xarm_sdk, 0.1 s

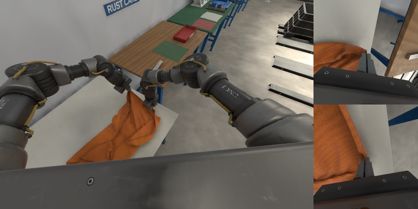R 522 -2 43, 0 0 -100, 73 -68 0, 2. L 642 147 125, 32 -18 -93, 68 -64 36, 2. Base. Head -5 58. Camera 119 -6 734, 53 -5 -85, -9 -100 0
right.set_servo_cartesian([522.4, -2.2, 42.8, 179.9, 0.1, 47.1])
right.set_gripper_position(15)
left.set_servo_cartesian([642.1, 146.6, 124.8, 159.0, -4.6, 48.9])
left.set_gripper_position(14)
base.move(0.0, 0.0, 0.0)
head.move(-5.0, 58.0)

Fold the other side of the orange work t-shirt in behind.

right.set_servo_cartesian([526.8, 0.5, 37.7, 179.7, 0.0, 47.2])
left.set_servo_cartesian([644.0, 154.5, 111.6, 159.4, -4.6, 48.9])
left.set_gripper_position(10)
base.move(-0.1, 0.0, 0.0)
